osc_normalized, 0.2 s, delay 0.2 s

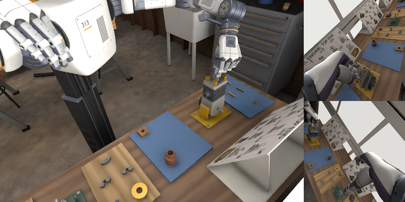R 292 -344 495, 0 0 -100, 100 0 0, 96, tips 15 -12 123, 21 106 124, 4 106 125, -13 107 122, -28 104 102. L 588 73 227, -19 -8 -98, -40 92 0, 6, tips 17 -32 125, 16 -61 125, 6 -45 63, -10 -43 56, -22 -42 51. Base. Camera 659 -577 668, -37 65 -67, 91 41 -10

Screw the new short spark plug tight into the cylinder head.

[0.000, 0.000, 0.000, 0.000, 0.000, 0.000, -1.00, 0.000, 0.000, 0.000, 0.000, 0.000, 0.000, 0.000, 0.000, 0.000, 0.000, 0.000, 0.000, 0.000, 0.000, 0.000, 0.002, 0.001, 0.013, 0.005, 0.000, 0.443, 0.68, -0.004, 0.028, -0.002, -0.004, -0.026, -0.001, 0.000, 0.003, 0.011, 0.002, -0.001, 0.009, -0.001, 0.000, 0.009, 0.000, 0.000, 0.000]
